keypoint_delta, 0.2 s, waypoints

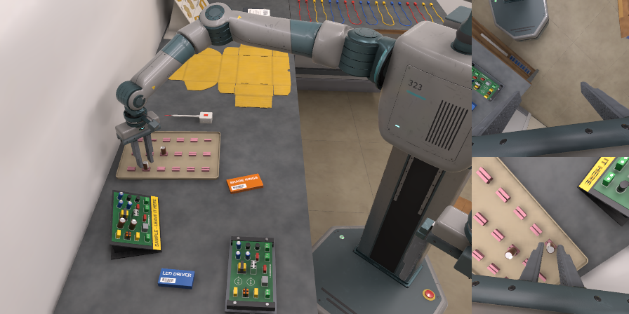R -295 946 992, 0 100 0, -77 0 -64, 28. L 349 630 338, 0 100 0, 73 0 -69, 128. Base. Camera 992, 0 68 73, 100 -1 0

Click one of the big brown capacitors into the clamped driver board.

R500508500499499500499499500 L500500500 B500500500
